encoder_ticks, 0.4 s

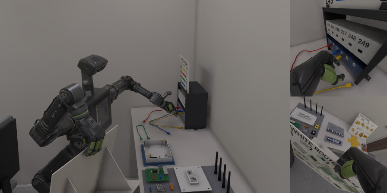R joints 159 77 -114 66 90 -115 -13, 320 -591 374, -27 1 -96, 96 0 -27, 0, tips 15 36 124, 19 49 125, 4 49 124, -12 46 121, -28 48 109. L joints 66 91 -80 122 30 -79 149, 435 519 97, 62 5 -78, 6 -100 -2, 18, tips 15 -24 124, 15 -70 126, 6 -44 74, -10 -40 66, -21 -39 60. Torso joints 347. Base. Camera 789 -1472 905, -27 91 -32, 96 28 -2
3853,2923,754,2795,3070,742,1898,0,15,36,124,19,49,125,4,49,124,-12,46,121,-28,48,109,2803,3085,1136,3431,2389,1148,3739,18,15,-24,124,15,-70,126,6,-44,74,-10,-40,66,-21,-39,60,347,0,0,2048

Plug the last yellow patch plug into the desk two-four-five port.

3853,2922,754,2794,3071,741,1898,0,14,59,114,20,32,117,4,46,122,-12,43,120,-28,48,109,2762,3028,1116,3421,2354,1179,3756,17,15,-24,124,15,-69,126,6,-44,74,-10,-41,65,-22,-39,59,347,0,0,2048
